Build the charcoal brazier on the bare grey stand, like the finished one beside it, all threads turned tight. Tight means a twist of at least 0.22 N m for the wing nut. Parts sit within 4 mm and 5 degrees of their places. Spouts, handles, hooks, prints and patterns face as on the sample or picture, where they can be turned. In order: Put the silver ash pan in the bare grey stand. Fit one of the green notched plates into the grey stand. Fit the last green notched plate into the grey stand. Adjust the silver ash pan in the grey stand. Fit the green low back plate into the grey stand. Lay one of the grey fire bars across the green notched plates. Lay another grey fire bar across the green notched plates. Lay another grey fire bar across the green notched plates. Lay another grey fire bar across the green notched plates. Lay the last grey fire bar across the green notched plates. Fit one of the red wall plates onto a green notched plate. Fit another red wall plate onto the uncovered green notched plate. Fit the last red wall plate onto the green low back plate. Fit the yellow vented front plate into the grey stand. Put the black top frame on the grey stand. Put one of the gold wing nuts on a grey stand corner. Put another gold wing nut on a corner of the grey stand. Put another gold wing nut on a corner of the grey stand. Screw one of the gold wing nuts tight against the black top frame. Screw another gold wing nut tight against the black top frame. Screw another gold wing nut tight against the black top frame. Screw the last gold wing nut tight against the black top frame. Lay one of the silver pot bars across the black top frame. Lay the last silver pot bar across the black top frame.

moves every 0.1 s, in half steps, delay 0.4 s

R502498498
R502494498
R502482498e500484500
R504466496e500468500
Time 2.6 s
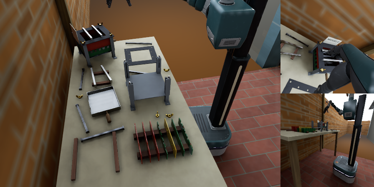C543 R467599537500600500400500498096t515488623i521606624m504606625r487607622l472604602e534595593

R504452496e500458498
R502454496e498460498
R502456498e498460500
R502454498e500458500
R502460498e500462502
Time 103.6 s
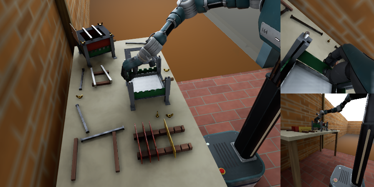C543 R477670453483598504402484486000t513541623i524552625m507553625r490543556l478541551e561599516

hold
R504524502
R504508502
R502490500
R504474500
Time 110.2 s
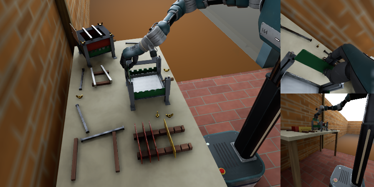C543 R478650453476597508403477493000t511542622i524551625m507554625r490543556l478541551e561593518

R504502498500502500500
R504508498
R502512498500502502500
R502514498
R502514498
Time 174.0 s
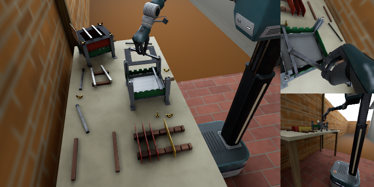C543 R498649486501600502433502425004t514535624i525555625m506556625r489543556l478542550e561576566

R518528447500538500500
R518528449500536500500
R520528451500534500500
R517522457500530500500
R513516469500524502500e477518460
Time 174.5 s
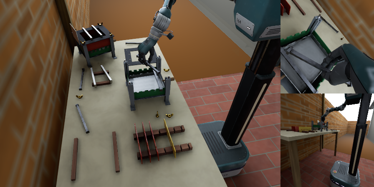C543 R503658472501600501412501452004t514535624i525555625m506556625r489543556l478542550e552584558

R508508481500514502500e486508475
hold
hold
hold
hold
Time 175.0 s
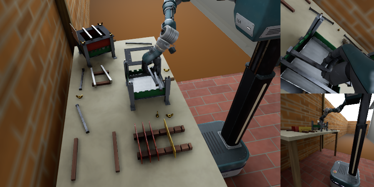C543 R507665461501600501402501480004t514535624i525555625m506556625r489543556l478542550e544593545

R502502498500504500500
R502506498502508500500
R504508498502508502500
R504510498500506502500
R504512498
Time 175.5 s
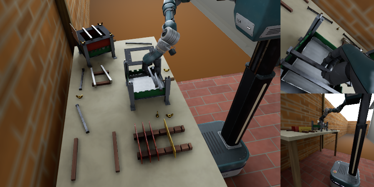C543 R507665460501600501402501482004t514535624i525555625m506556625r489543556l478542550e543594543

R502514498t504520493i497489496r500501500
R502516498
R502516498
R502516498
R502514498
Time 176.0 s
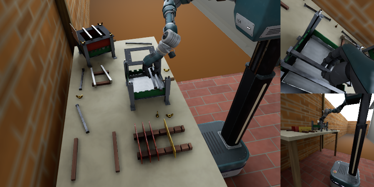C543 R507668460500600501401500488004t514535624i525555625m506556625r489543556l478542550e543596542

hold
hold
hold
R502502498t503516495i498492497m500493497
Rt501505499i499497499m500498499
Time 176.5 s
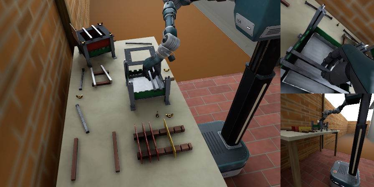C543 R507673460500600501401500487004t515535624i524554626m506555625r490543556l478542550e543598541

Rt500499500i500501500m500501500
Rt500499500i500502500m500502500
Rt500499500i500502500m500502500
Rt500498500i500502500m500502500
Rt500496500i500506500m500504500r500499501l500499501
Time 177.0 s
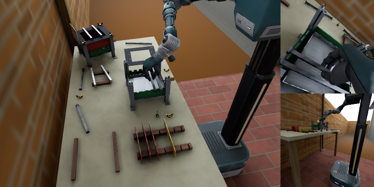C543 R507673460500600501401500487006t515534625i524555626m506556625r490543556l478542550e543599541

Rm500504500r500499502l501497503
Rt501500500r500498506l500499504
Rr500499504l501499503
Ri499500500r500499507l501500506
Rl501499504
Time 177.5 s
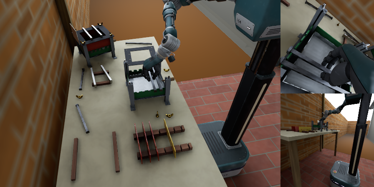C543 R507673460500600501401500487014t514531625i524560626m506560625r490543556l478541551e543599541

Rr500499503l500500504
Rr500500502
hold
R502496500r500500501
R502482500
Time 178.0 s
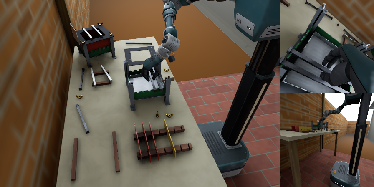C543 R507673460500600501401500487015t515531625i523562626m506562625r490541565l479539558e543599541

R502462498
R502440498e495468508
R502424498e493456509
R502416498502500500500
R502418498
R502434498
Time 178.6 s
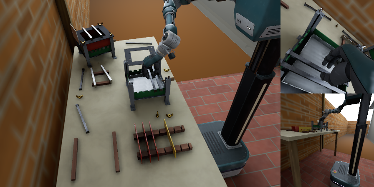C543 R507668460500600501401500487016t515531625i523562626m506562625r490540566l478539560e543597542

R502454498
R502478498
R502492500
hold
hold
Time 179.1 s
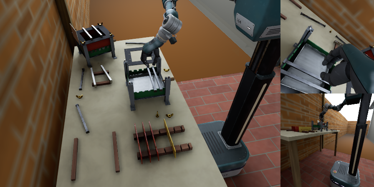C543 R507648460500600501401500488016t515531625i523562626m506562625r490540566l478539560e542587544

hold
B505498500
B513495500
B523492500
B531489500
B538486500
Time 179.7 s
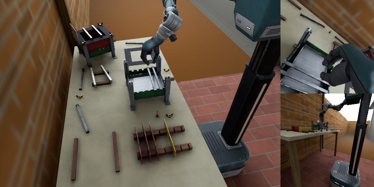C543 R507646460500600501401500488016t515531625i523562626m506562625r490540566l478539560e542586544

B544484499
B548483499
B550482499
B550482500
B548482500
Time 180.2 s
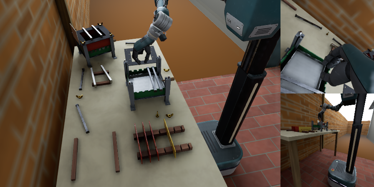C543 R494646462500600501401500488016t515531625i523562626m506562625r490540566l478539560e529586547

B545483500
B541485500
B535488499
B527491499
B518494500
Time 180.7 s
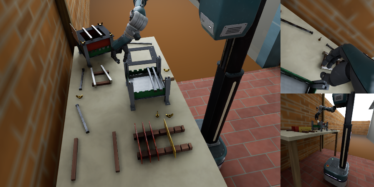C543 R466647467500600501401500488016t515531625i523562626m506562625r490540566l478539560e501586551

B509497500
hold
hold
hold
hold
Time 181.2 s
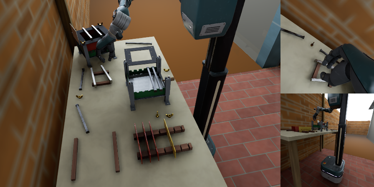C543 R447647470500600501401500488016t515531625i523562626m506562625r490540566l478539560e483586554

R498502498
hold
hold
hold
R485514507t500498500i500503500m500503501
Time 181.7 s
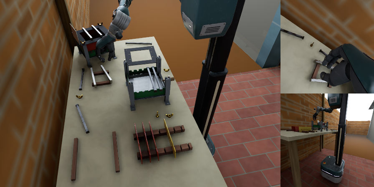C543 R448646470500600501401500488016t515531625i523562626m506562625r490540566l478539560e483586554

R465530515t500497500
R446548526m500503500
R431556531
R425564534
R425564534498500502500e502514498
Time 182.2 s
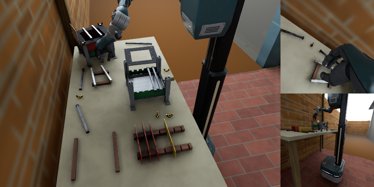C543 R446647470500600502401500488016t515531625i523563626m506562625r490540566l478539560e483586554

R425566534
R423564534
R423566534
R423564534498498500500
R425564534
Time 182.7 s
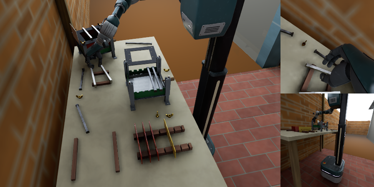C543 R428663479501600501401501488022t515528625i523565626m506565625r490540566l478539560e484591555

R429558530
R444546524
R461530515
R481516507
hold
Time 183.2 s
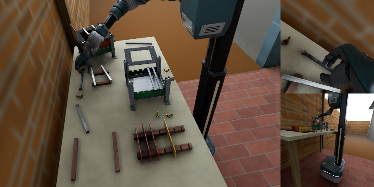C543 R406681489501600500401501487022t515528625i523565626m506565625r490540566l478539560e482598548

R502498498500500502500
Re498494498
R504498498
hold
R504500498
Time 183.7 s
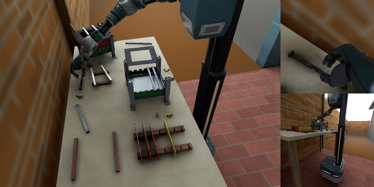C543 R397689493501600500401501487022t515528625i523565626m506565625r490540566l478539560e480602541

R506510500
R508522503
R506530500
R502528500
R502518498
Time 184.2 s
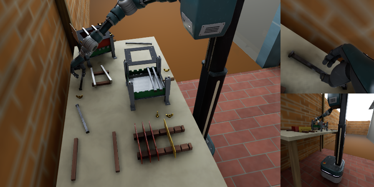C543 R397689493500600500401500487022t515528625i523565626m506565625r490540566l478539560e480601542

hold
hold
Rt500505500i500496500m500498500
Rt500507500i500494500m500495500
hold
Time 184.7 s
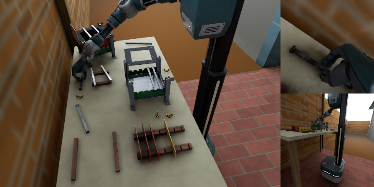C543 R397695494500600500401500487022t515528625i523564626m506565625r490540566l478539560e480605539

Rt500507499i500493499m500495500
Rt501507499i500494499m500495500
Rt500506499i500496500m500495500
Rt500501500i500501500m500495500
Rt500503499i500498499m500500499
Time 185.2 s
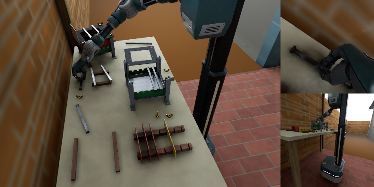C543 R397695494500600500401500487012t514533625i523559626m506561625r490540566l478539560e480605539

Rt501510497i499495498m500497498r500500499l501500499
Rt502518494i498491497m500494497r500500497l501500497
Rt503522492i498489496m500491496
Rr500500497l501500497
Rr500500497l501500498
Rl501500498
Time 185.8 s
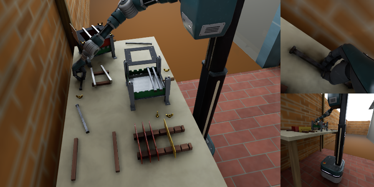C543 R397695494500600500401500487007t515535625i524556625m506557625r490540566l478539559e480605539

Rr500500497l500500498
R504498500
R504480500r500501497l500500498
R502458500
R502434498
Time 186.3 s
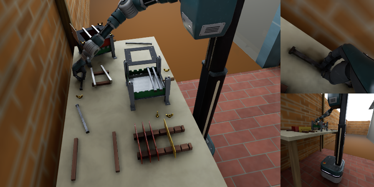C543 R397695494500600500401500487005t515536625i524555625m507556625r490540561l479540555e480605539

R504424498r500501498l500501499e498458526
R502432498e495460518
R502452498
R502474498r499501499l500501499
hold
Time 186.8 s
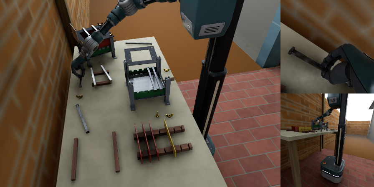C543 R397688494500600500401500487005t515536624i524555625m507556625r490541558l479540553e481601543

hold
hold
hold
hold
R506498496
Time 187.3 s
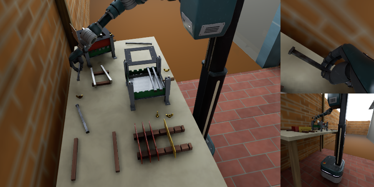C543 R397677494500600500401500487005t515536624i524555625m507556625r490542556l478541551e480595547

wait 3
B496501500
B486504500
B471508499
B457512499
B448515498
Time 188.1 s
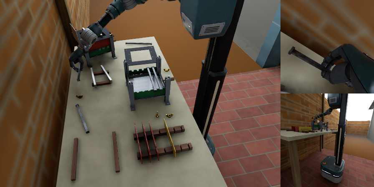C543 R398677494500600500401500487005t515536624i524555625m507556625r489542556l478541551e480595547

R506494498 B444516498
B446515498
B453513499
B465510500
B479506500
